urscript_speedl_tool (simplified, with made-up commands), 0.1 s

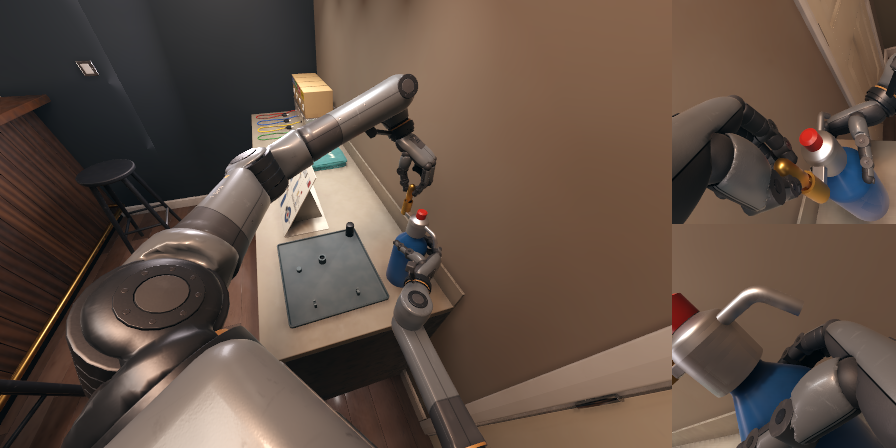R 236 514 443, -21 20 96, 98 -1 21, 80, tips 28 -7 124, 27 85 125, 6 94 125, -17 93 121. L 202 351 500, 1 100 -5, -83 4 56, 7, tips 17 -35 124, 25 -62 125, 6 -55 124, -14 -43 56. Base. Head 36 44. Camera 691, 0 70 72, 100 0 0

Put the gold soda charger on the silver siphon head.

right: speedl(in_tool([0.000, 0.000, 0.000, 0.00, 0.00, 0.00]), a=5)
right: rq_move(81)
right: set_thumb([0.000, 0.000, 0.000])
right: set_index([0.000, 0.000, 0.000])
right: set_middle([0.000, 0.000, 0.000])
right: set_ring([0.000, 0.000, 0.000])
left: speedl(in_tool([-0.002, 0.002, 0.024, 0.00, 0.00, 0.00]), a=5)
left: rq_move(255)
left: set_thumb([0.000, 0.000, 0.000])
left: set_index([0.000, 0.000, 0.000])
left: set_middle([0.000, 0.000, 0.000])
left: set_ring([0.000, 0.000, 0.000])
set_base([0.000, 0.000, 0.00])
set_head([0.00, 0.00])
